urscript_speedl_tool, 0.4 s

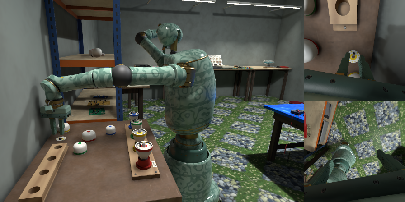R 142 75 1674, 0 100 -1, 65 1 76, 110. L -411 367 777, -1 100 0, -100 -1 3, 23. Base. Camera 411, 0 27 96, 100 -2 0

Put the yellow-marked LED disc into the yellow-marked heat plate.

speedl(in_tool([0.000, 0.000, 0.000, 0.00, 0.00, 0.00]), a=5) # right
rq_move(0) # right
speedl(in_tool([0.000, -0.001, 0.054, 0.01, 0.00, -0.01]), a=5) # left
rq_move(201) # left
set_base([0.000, 0.000, 0.000])
